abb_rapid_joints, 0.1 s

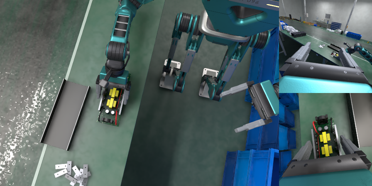R joints -12 33 17 124 -144 80 5, 410 -378 806, 58 1 -82, 2 -100 0, 94. L joints 25 17 -22 134 -129 58 -6, 424 -5 1072, 53 -85 -7, -85 -53 -3, 94. Torso joints 147. Camera 605 -235 1803, -23 -4 -97, -23 97 1
T_ROB_R: MoveAbsJ [-12.1,33.5,17.2,123.8,-143.8,79.6,4.8], vmax, fine, tool0;
T_ROB_R: g_MoveTo 93.6;
T_ROB_L: MoveAbsJ [24.7,17.1,-22.0,134.0,-129.3,58.3,-5.8], vmax, fine, tool0;
T_ROB_L: g_MoveTo 94.0;
Set_torso [147.2];

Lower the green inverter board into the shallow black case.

T_ROB_R: g_MoveTo 71.0;
